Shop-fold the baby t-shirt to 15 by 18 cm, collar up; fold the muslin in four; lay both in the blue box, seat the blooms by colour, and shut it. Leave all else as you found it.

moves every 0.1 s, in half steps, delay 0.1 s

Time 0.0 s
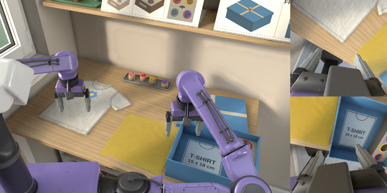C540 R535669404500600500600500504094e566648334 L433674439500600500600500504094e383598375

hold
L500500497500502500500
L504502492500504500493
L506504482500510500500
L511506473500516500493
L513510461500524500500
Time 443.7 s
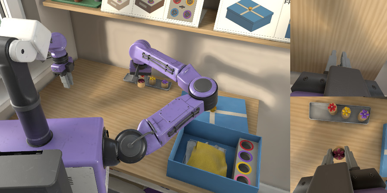C540 R500681494501595532600500495034e553635410 L413684491508600497463500407016e369604423

R582462398497488500500
R586460399497488500500
R585462405497488500500
R574468422499490498500
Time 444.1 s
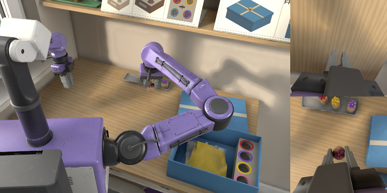C540 R511676479499595532600501502034e561645395 L413684491508600497463500407016e369604423

R557474441499492498500
R537484463
hold
hold
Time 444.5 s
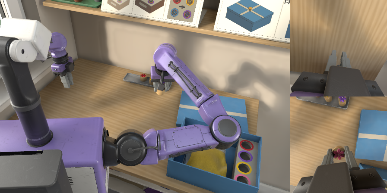C540 R520672470498595531600500506034e563651388 L413684491508600497464500407016e369604423

hold
hold
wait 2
R502500499 L496500498 B500500498
R503500497 B501500496
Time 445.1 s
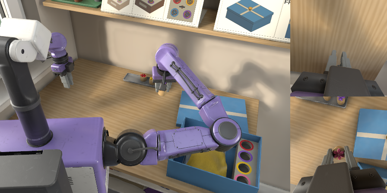C540 R520672470498595531600500506034e563651387 L413684491508600497464500407016e369604423

R506500495500502500500 L492500496500498500500 B501500493
R509498492 L492500496 B501500491
R511500491500504500500 L488500494 B501500489
R511498491 L484498493500496500500 B502500488
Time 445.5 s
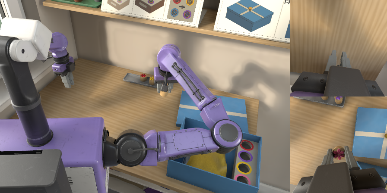C540 R523672468499595531600500503034e564652384 L415684491508600497462500407016e370604424

R511500491 L477500490500496500500 B503500486
R509500492500502500500 L471500490500494500500 B503500484
R509500492500504500500 L468500490500492500500 B503500482
R510500490 L466498486500492500500 B503500480
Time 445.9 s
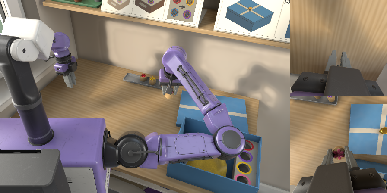C540 R529672464501595531600500498034e565654378 L417684492508600497461500408016e370602426

R508498491 L462498485500492500500 B503500479
R508500491 L456500484500490500500 B504500478
R507500492500502500500 L451500483500490500500 B504500477
R505500493 L446500484500488500500 B504500476
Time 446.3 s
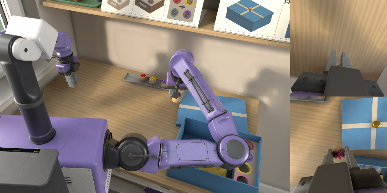C540 R537672458503595531600500491034e566655370 L419684492508600497460501409016e371599428

R505500493 L445500483500488500500 B504500475
L442500483500488500500 B504500474
R505500496 L439500482498488501500 B504500474
R503500497 L438500481498488501500 B504500474
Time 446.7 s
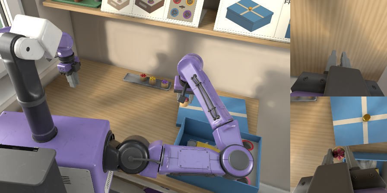C540 R544672451505595531599500483034e567656361 L420684492508600497459501409016e370597431

L435500480498486501500 B504500474
R500498497500502500500 L435500480500486500500 B504500473
L434500482500486500500 B504500474
R500498500 L434500482500486500500 B504500475
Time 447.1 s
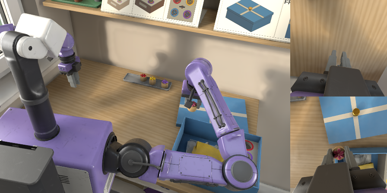C540 R550672444507595530597500477034e567656355 L420684492508600497458500409016e370595433

R498500501 L434500482500486500500 B504500476
R498500504 L435500483500486500500 B504500476
R498500504500498500500 L439500482500486500500 B504500477
R497500505 L439500482498488501500 B504500479
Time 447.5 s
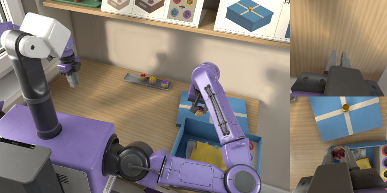C540 R556672437509595530595500469034e566656347 L420684492508600497459501409016e369593434

R497500505 L442500483498488501500 B503500480
R495500507 L443500484500488500500 B503500482
R495500507500498500500 L447500486500488500500 B502500483
R495500509 L452500488500490500500 B503500485
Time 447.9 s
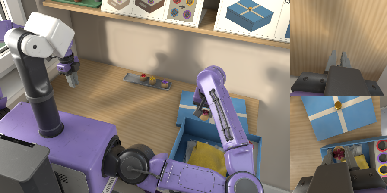C540 R560672432511595529594500465034e566655341 L419684492508600497459500409016e367591435

R495500509 L456500490498490501500 B502500486
R495500509500498500500 L458500490498492501500 B502500489
R494500512 L464500491500492500500 B501500491
R493498511500496500500 L467498491500494500500 B501500493
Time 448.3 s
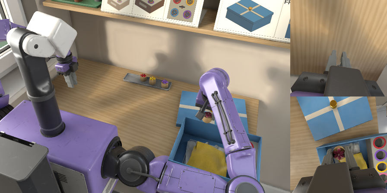C540 R562672429512595529592500462034e565654338 L417684492508600497461500408016e366590435

R493498513 L472500494500494500500 B501500495
R493500513500496500500 L478500495
R493500513 L482500497500496500500
R494500512 L486500499
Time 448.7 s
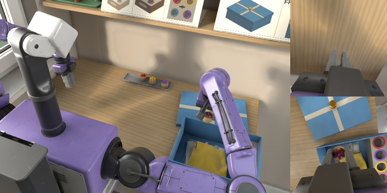C540 R562672430511595529592500462034e565653338 L415684491508600497462500407016e364590434

R495498509500498500500 L490500498
L493500498500498500500
hold
hold
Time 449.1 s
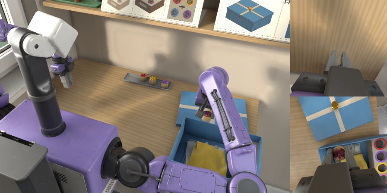C540 R562672431511595529593500463034e566651339 L413684491509600497463501407016e363590434

hold
R502500490
R508500478
R517498458
